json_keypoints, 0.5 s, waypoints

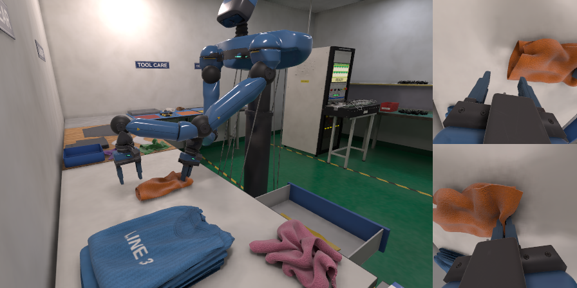R 419 61 805, 35 3 -94, -93 -9 -35, 8. L 666 79 882, -4 0 -100, -100 0 4, 62. Base. Camera 828 958 1278, -53 -80 -29, -83 56 -1
{"right": {"points": [376.9, 57.8, 917.4, 431.7, 62.4, 809.8, 405.6, 60.0, 800.1]}, "left": {"points": [670.9, 78.4, 1001.7, 625.1, 79.0, 883.4, 706.9, 78.8, 880.1]}, "base": [0.0, 0.0, 0.000]}

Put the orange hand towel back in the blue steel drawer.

{"right": {"points": [330.1, 66.6, 915.5, 383.5, 66.1, 807.3, 359.4, 66.1, 798.4]}, "left": {"points": [669.4, 73.1, 996.6, 616.1, 73.9, 881.6, 697.5, 72.6, 872.9]}}
